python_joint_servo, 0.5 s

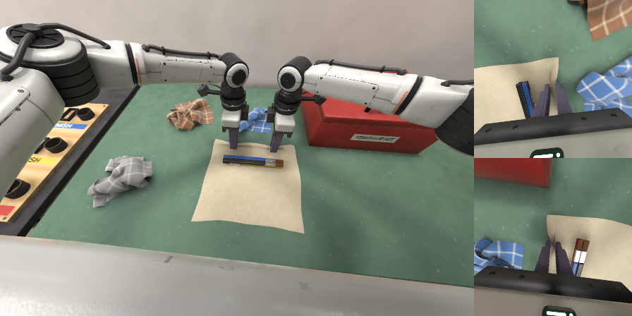R joints 87 19 -97 76 89 -81 -33, 529 -85 813, 0 0 -100, -100 1 0, 13. L joints 94 12 -109 71 100 -74 -34, 530 58 813, 0 0 -100, 100 -1 0, 15. Torso joints 309. Base. Head 6 54. Camera 141 7 1268, 58 6 -81, 10 -99 0
right.servo_j([1.514, 0.332, -1.687, 1.318, 1.552, -1.422, -0.570])
right.gripper.move(0.013)
left.servo_j([1.646, 0.215, -1.908, 1.245, 1.749, -1.296, -0.588])
left.gripper.move(0.015)
torso.move(0.309)
base.move(0.000, 0.000, 0.000)
head.move(0.101, 0.949)

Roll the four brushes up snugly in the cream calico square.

right.servo_j([1.510, 0.345, -1.688, 1.347, 1.544, -1.416, -0.553])
right.gripper.move(0.007)
left.servo_j([1.645, 0.224, -1.910, 1.269, 1.743, -1.290, -0.572])
left.gripper.move(0.007)
